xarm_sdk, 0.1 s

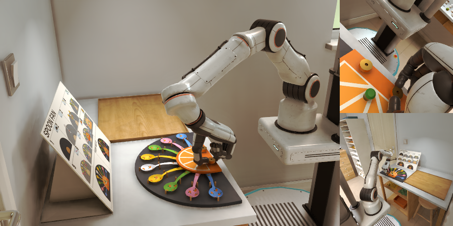R 494 300 29, 1 -2 -100, -95 -32 -1, 7, tips 24 45 154, 25 86 156, 9 62 94, -14 58 84, -30 58 76. Base. Camera 732 1252 627, -10 -91 -39, -99 12 -2
arm.set_servo_cartesian([493.5, 299.9, 29.5, -179.7, -1.5, -71.2])
arm.set_gripper_position(45)
arm.move_thumb(24.4, 45.3, 154.0)
arm.move_index(25.3, 85.6, 156.3)
arm.move_middle(9.3, 62.0, 94.0)
arm.move_ring(-14.2, 58.2, 84.0)
arm.move_little(-30.3, 57.9, 75.9)
base.move(0.0, 0.0, 0.0)

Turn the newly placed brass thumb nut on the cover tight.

arm.set_servo_cartesian([494.2, 300.8, 28.5, -179.5, -0.5, -84.9])
arm.set_gripper_position(0)
arm.move_thumb(25.5, 49.7, 152.5)
arm.move_index(26.3, 80.5, 154.3)
arm.move_middle(9.2, 61.9, 91.5)
arm.move_ring(-14.0, 58.9, 81.3)
arm.move_little(-30.0, 58.5, 74.0)
